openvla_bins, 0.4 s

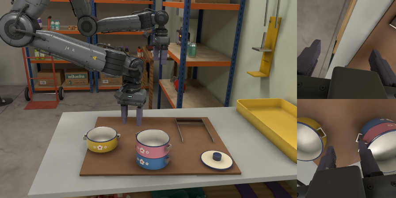R -62 82 922, -2 93 37, 97 11 -22, 45. L 58 -203 1280, -3 93 37, 34 36 -87, 94. Base. Camera 560, 3 -93 -37

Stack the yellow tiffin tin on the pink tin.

52 118 155 125 201 157 122 128 128 128 128 128 128 255 128 128 128
